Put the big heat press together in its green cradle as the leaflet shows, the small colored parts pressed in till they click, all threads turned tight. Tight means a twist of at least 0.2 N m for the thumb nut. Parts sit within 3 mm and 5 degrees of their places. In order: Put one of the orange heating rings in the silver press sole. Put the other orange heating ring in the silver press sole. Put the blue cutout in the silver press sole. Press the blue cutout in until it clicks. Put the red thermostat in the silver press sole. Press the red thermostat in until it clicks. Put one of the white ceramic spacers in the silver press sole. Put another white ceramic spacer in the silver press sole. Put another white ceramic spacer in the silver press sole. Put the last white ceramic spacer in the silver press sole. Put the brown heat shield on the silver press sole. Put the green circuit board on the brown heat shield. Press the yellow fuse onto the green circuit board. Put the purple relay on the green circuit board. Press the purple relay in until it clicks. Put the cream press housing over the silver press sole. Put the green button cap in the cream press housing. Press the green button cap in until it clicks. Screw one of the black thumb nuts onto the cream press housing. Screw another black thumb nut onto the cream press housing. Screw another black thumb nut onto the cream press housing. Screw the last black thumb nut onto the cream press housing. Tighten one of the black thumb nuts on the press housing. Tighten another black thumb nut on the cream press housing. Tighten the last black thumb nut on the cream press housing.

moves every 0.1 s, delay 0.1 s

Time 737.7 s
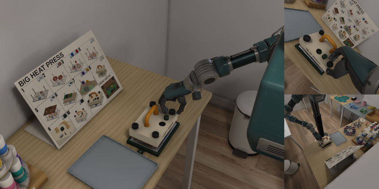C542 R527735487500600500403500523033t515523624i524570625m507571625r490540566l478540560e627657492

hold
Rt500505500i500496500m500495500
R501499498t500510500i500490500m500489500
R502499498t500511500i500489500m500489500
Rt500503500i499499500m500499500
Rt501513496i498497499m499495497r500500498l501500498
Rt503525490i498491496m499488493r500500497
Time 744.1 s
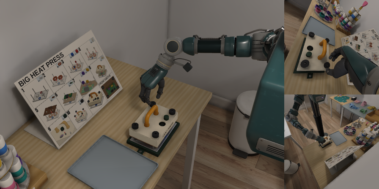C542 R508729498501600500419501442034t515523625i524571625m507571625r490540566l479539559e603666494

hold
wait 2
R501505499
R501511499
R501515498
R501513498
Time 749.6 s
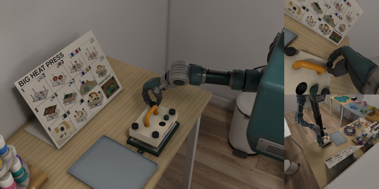C542 R508734498500600500426500568023t512527625i524563625m507567626r490542556l478542551e609686472

R501476497502492498500t502495499i499507500m499503499l501498505
R499464497503489498500t501498500r500499506l501499504
R496461490504485498500t501501501r500499505
R491465481504483498500r500499505l500500502
R484477468504483498500r500500502
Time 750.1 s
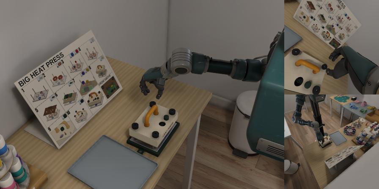C542 R507720495502600505415499553034t515522624i523571625m506571625r490540564l479540556e609681478

R478488459505483498500r500500502l500500502
R474499453505483497500
R474503454504484497500l500500502
R479510461503486498500
R484515470503488499500
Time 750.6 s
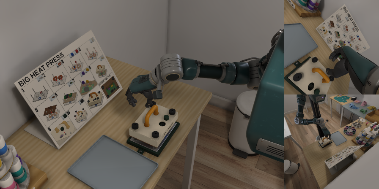C542 R494717474504599514403500524033t515523625i523571625m506571625r490540566l478539559e596684477

R490522480502493500500l501500501
R494525488
R498523494
R500516497
R500508498
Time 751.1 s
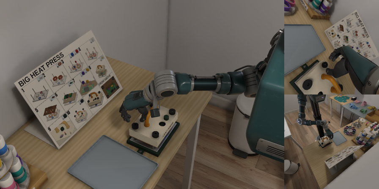C542 R491728468503599516402500518033t515523625i523571625m506571625r490540566l479539560e594687473

hold
hold
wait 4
R501506499
R501511499
R501515498
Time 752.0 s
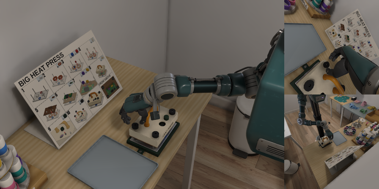C542 R491731468503599516402500518033t515523625i523571625m506571625r490540566l479539560e595687472

R500513498
R500509498
hold
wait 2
Rt500507499i500496500m500495500
R500499499t500512499i500490500m500489500
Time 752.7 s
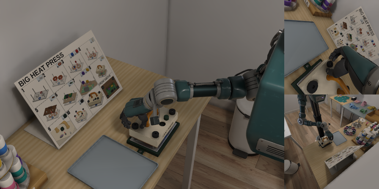C542 R491735468503599516402500518033t515523625i523571625m506571625r490540566l479539560e595689471

Ri500489500m500488500
Rt500501500i500496500m500495500
Rm500498499
R501500499t501514495i499495498m500492496r500500498l500500499
R501500499500504500500t503528490i498487496m499486494r500500497l500500497
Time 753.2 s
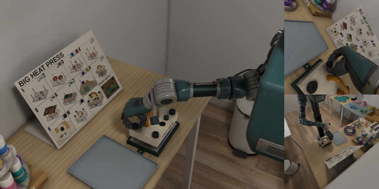C542 R491735468503599516402500518020t515528625i524563625m506564626r490540566l479539560e595688471

R501499499500511500500t504536483i497483493m499482491
R500499499500517500500t504535484m499481491r500500497l501500497
R500499499500519500500i498484494r500500497e491509484
R500499500500520500500r500500497l501501498
R500499500500520500500i498485495r500500497l500500498
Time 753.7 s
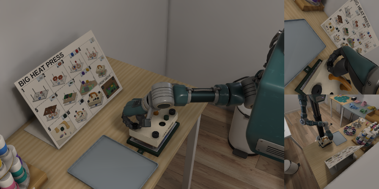C542 R491735468507599514410500543015t513531624i524559624m508564626r490540561l479540555e592693463

R500499499500520500500
R500499499500519500500t508534484i497487494m497480490r500501497l500500498
R500499499500519500500
R500499500501519500500t509533485i497488495l500501498
R500499500501520500500t510533485r499501498
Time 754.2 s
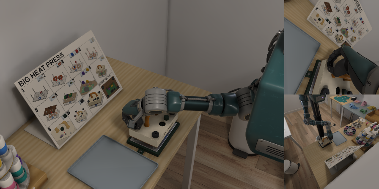C542 R491735468510599511427500568015t512532624i524559624m508564626r490541558l479540553e587696456

R500499500500520500500t510534484m497479490
R500499500500520499500e482500490
R500499500500520499500t511534484i497487495r500502499l500501499e482497498
R501499500500517500500
R501499500500512500500e489498499
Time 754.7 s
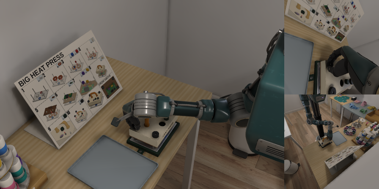C542 R491735468514599507456500590015t511531624i524559624m508564626r490543556l478542551e578697449

R501499499500508500500
R501499499500507500500
R501499499500507500500t514534484i497488495
R501499499500507500500
R501499500500507500500
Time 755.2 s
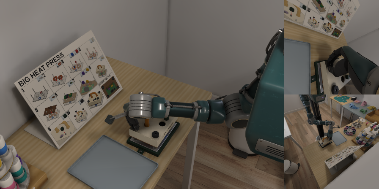C542 R491735468514599505466500594015t511532624i525559624m508564626r490543556l478542551e575696448

R501498500500507500500
R501498500500507499500t515534484
R501499500500507499500
R501499500500507500500t516534484
R501498500500507500500
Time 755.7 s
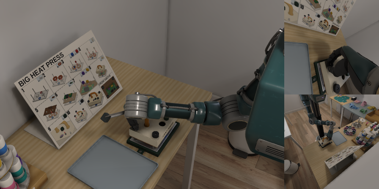C542 R491735468515599504478500597015t511532624i525559624m507564626r490543556l478542551e572696445

R501499499500498500500
Rt517534484
hold
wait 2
Rt509521492i497492497m498487494
Rt501504499i499499499m500498499
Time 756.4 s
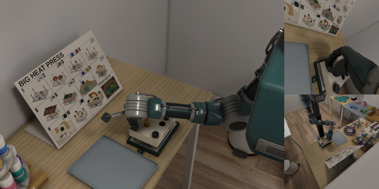C542 R491735468515599504475500597016t514531624i525559624m507564626r490543556l478542551e572696445

Rt500499500i500501500m500501500
R501498499t500499500i500502500m501501500
Rt501499500i500502500m500501500
Rt501498500i500502500m500502500
R500497498500498500500t501493500i500508501m500507500r500498502l500499502
R500494498500496500500t501493500i499510501m500505500r500499504l500499503
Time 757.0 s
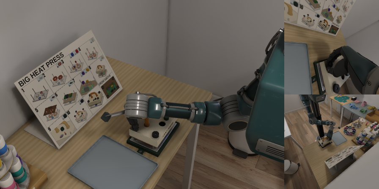C542 R491735468515599504476500597022t513528624i526563624m507566626r490543556l478542551e572696445

R500489498499491501500t501496500i498507500m499503499r500497504l501498506
R501485498499487501500i499502500r500499506l500499504
R502482498499484501500i499499500r500499503l500500503
R503481497499482501500r500500502l500500502
R504482497498481501500r500500502
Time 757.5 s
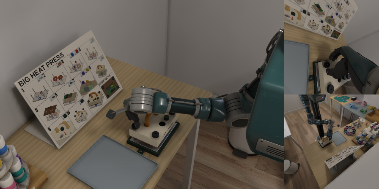C542 R491728468513599505457501590034t515522624i524571625m506571625r490540562l478540557e577696451

R505483496498481501500t500501500
R505485496498482501500r500500502l501500501
R506487496498482501500r500500502e516495519
R507490495498481501500l501500501e518494520
R508492495498481501500
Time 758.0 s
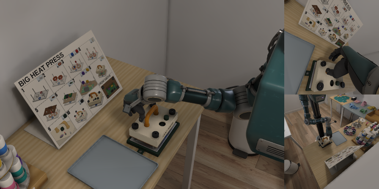C542 R493721467510599505432503574033t515523624i524570625m506571625r490540565l479540559e584695457

R508493494498481501500l500499501
R508494494498482502500
R510497494498482502500
R511500494498482501500
R512502493498481501500
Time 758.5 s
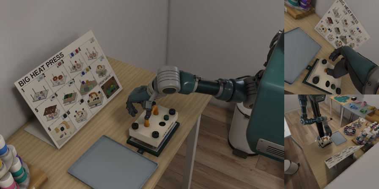C542 R497718464505600504411503545033t515523624i524570625m506571625r490540566l479539560e596691467

R514504491498481501500
R516506490499481501500
R518508490499482501500
R516509490498482501500
R514510491498482501500
